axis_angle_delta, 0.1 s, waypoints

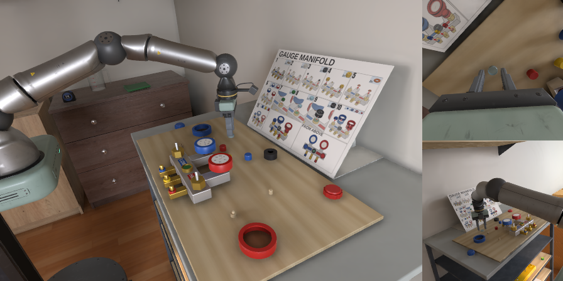R 715 -112 36, 0 0 -100, -55 -83 0, 37. Camera 349 -864 439, 32 83 -46, 91 -41 -11

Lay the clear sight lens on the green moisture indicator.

position: 0.0 0.0 -1.0; rotation: -0.12 -0.53 -0.84 0.6
